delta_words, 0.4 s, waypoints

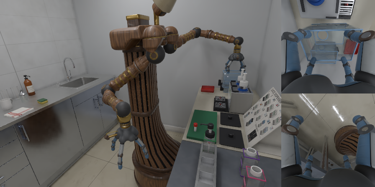R -124 638 723, 0 100 0, 37 0 93, 195, tips 0 -110 179, 109 0 179, 0 109 179, -109 0 179. L 903 421 1516, 0 100 0, -93 0 -36, 138, tips 0 80 179, 80 -4 179, 6 -77 179, -77 11 179. Base. Camera 695, -3 36 93, 100 9 0

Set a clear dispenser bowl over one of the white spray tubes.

R right 0 tipaway 0t500500500i500500500m500500500r500500500 L right 1 up 102 cw 1 open 58t500537492i536519491m481455488r453472487 B500500500
